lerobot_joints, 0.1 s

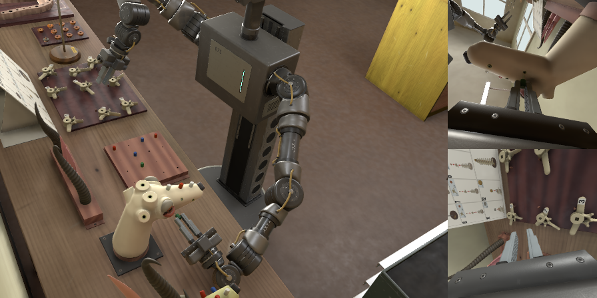R joints 134 43 -123 140 -72 -11 91, 479 -314 176, 50 -9 -86, -86 -1 -50, 20. L joints 57 41 -58 39 -7 97 82, 640 360 154, 8 -91 40, 98 1 -17, 10. Torso joints 648. Base. Camera 1166 901 1162, -56 -46 -68, -72 68 13
{"right_j1.pos": 134.4, "right_j2.pos": 43.0, "right_j3.pos": -123.5, "right_j4.pos": 139.6, "right_j5.pos": -71.9, "right_j6.pos": -10.6, "right_j7.pos": 91.5, "right_grip.pos": 18, "left_j1.pos": 57.1, "left_j2.pos": 41.2, "left_j3.pos": -58.3, "left_j4.pos": 38.5, "left_j5.pos": -7.3, "left_j6.pos": 96.9, "left_j7.pos": 81.8, "left_grip.pos": 9, "t1.pos": 648.1, "forward.pos": 0.0, "left.pos": 0.0, "turn_left.pos": 0.0}

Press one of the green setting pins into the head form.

{"right_j1.pos": 134.3, "right_j2.pos": 43.0, "right_j3.pos": -123.5, "right_j4.pos": 139.6, "right_j5.pos": -71.9, "right_j6.pos": -10.6, "right_j7.pos": 91.5, "right_grip.pos": 18, "left_j1.pos": 57.2, "left_j2.pos": 41.2, "left_j3.pos": -58.4, "left_j4.pos": 38.6, "left_j5.pos": -7.3, "left_j6.pos": 96.9, "left_j7.pos": 81.9, "left_grip.pos": 0, "t1.pos": 648.1, "forward.pos": 0.0, "left.pos": 0.0, "turn_left.pos": 0.0}
